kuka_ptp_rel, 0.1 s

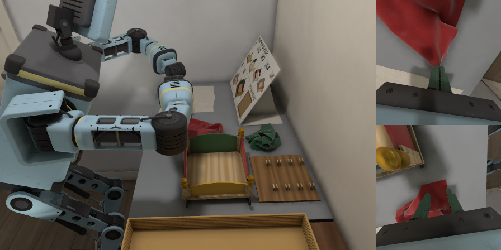R joints 118 21 -93 105 -93 87 9, 454 -41 840, -1 0 -100, -97 25 1, 38. L joints 120 38 -102 107 86 -78 -29, 486 165 799, -1 0 -100, -99 15 1, 2. Torso joints 353. Base. Camera 351 -964 1527, 12 81 -58, 98 -20 -7

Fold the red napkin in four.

R: PTP_REL {A1 -0.28, A2 -0.22, A3 -0.06, A4 -0.28, A5 -0.27, A6 -0.09, A7 2.61}
L: PTP_REL {A1 0.07, A2 0.65, A3 0.05, A4 0.09, A5 0.06, A6 -0.07, A7 -1.87}
L: GRIP(0.7)
